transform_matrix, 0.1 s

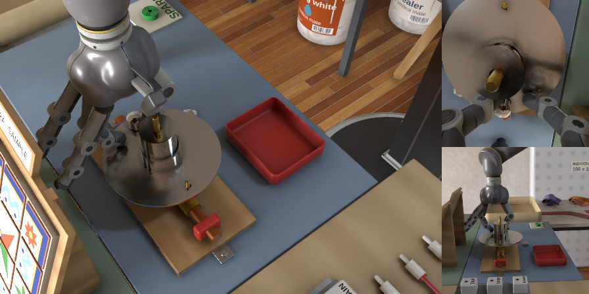R 721 -145 944, -1 0 -100, 100 -1 -1, 27, tips 0 -30 177, 30 118 163, 0 20 177, -30 124 158. Camera 890 298 1515, -36 -47 -80, -80 60 0
matrix: 0.006 1.000 -0.006 0.721 1.000 -0.006 0.003 -0.145 0.003 -0.006 -1.000 0.944; gripper: 0.027; thumb: 0.000 -0.030 0.177; index: 0.030 0.118 0.163; middle: 0.000 0.020 0.177; ring: -0.030 0.124 0.158

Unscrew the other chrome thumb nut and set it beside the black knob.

matrix: 0.005 1.000 0.001 0.720 1.000 -0.005 -0.001 -0.160 -0.001 0.001 -1.000 0.945; gripper: 0.028; thumb: 0.000 -0.028 0.176; index: 0.030 0.124 0.157; middle: 0.000 0.025 0.178
